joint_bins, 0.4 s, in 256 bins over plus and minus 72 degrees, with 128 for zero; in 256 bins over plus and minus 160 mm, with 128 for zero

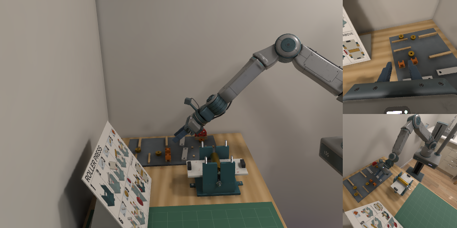R joints 42 52 36 90 64 -18 94, 759 -230 126, 72 -22 -66, -28 -96 1, 41. Torso joints 521. Base. Camera 941 1141 753, -11 -93 -35, -99 13 -4

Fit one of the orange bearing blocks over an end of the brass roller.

144 147 147 125 89 128 132 96 128 128 128 128
